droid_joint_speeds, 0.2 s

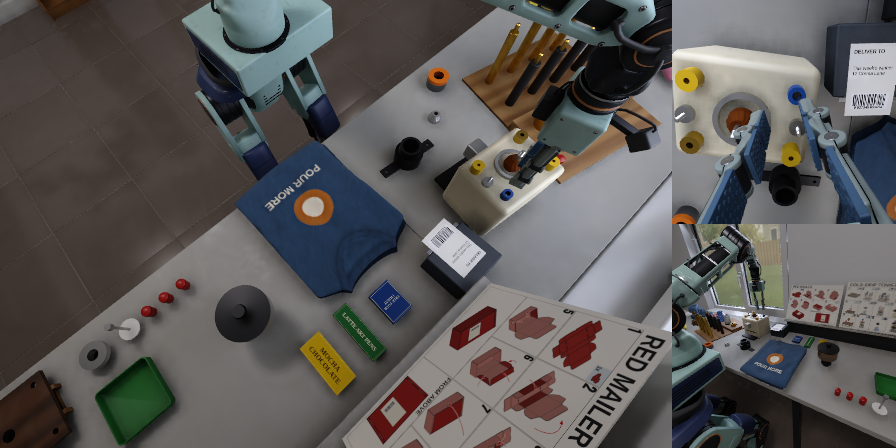R joints 11 57 49 64 -42 75 -161, 647 137 228, 2 0 -100, 26 -96 1, 32. Torso joints 355. Base. Camera 651 -308 759, -29 22 -93, 68 73 -4

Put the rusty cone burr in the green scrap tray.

[-0.17, -0.14, 0.02, 0.20, 0.06, -0.04, 0.30, 0.67, 0.000, 0.000, 0.000, 0.00]
